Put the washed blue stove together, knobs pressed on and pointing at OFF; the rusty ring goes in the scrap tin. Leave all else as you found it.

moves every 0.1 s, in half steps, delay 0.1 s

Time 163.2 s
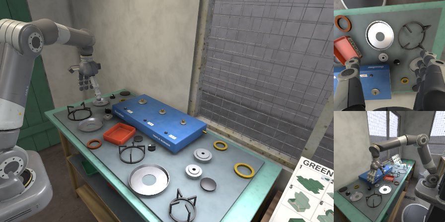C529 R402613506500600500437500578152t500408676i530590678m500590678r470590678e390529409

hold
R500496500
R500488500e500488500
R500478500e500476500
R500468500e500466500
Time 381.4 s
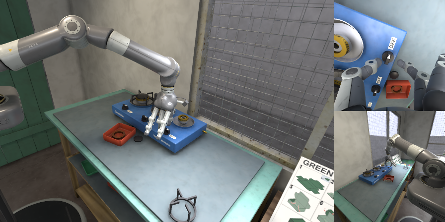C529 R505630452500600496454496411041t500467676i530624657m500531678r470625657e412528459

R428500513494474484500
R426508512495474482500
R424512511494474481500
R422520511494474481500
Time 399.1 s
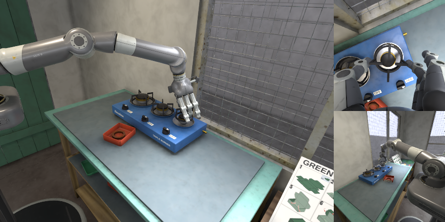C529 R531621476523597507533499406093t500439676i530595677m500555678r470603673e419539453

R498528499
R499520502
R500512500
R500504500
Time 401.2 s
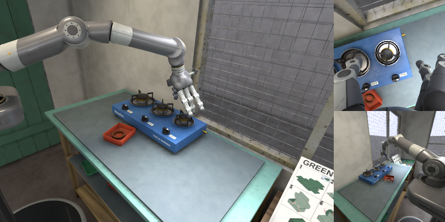C529 R528607473523597510544499410150t500413676i530624658m500586678r470620662e416529451

R477406477500474500500i500500499r500505496
R477410477500474500500
R480412476500476500500i500501499
R480418479499478502500i500503497
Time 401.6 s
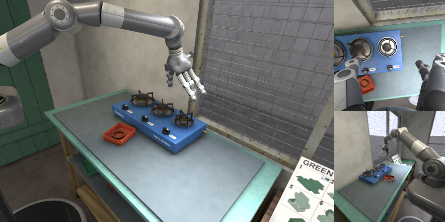C529 R523586467522596515561498421149t500413676i530621661m500585678r470623658e410515446

R486440485499484502500i500503497r500502498
R491464489502490501500i500505496
R495484497502494501500i500503497
hold
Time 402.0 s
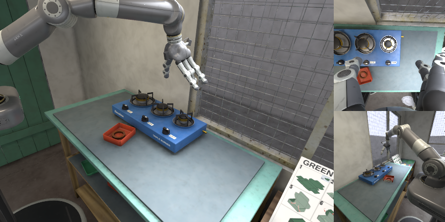C529 R520574464520596518570499428149t500413676i530621660m500585678r470623659e408510442

Ri500504496r500503497
Ri500503497
hold
hold
Ri500503497
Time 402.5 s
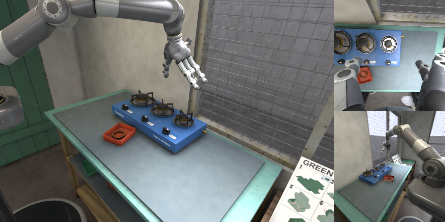C529 R520575465519597517570499429149t500413676i530619662m500585678r470622659e408510442

hold
Ri500503497
Ri500503497
R500498500i500503497
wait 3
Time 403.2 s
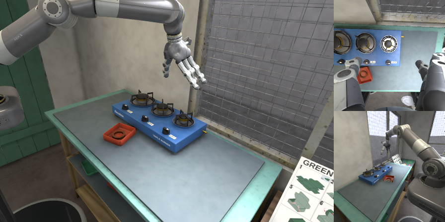C529 R520574465519597517570499429149t500413676i530616665m500585678r470622659e408510442

hold
Ri500506495
hold
hold
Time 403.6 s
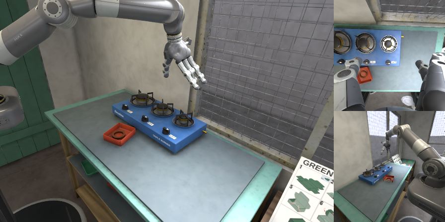C529 R520574465519597517570499429149t500413676i530616664m500585678r470622659e408510442

Ri500505496
Ri500505496
Ri500505496
Ri500504496
hold
Ri500503497
hold
Ri500503497
Ri500504496
done
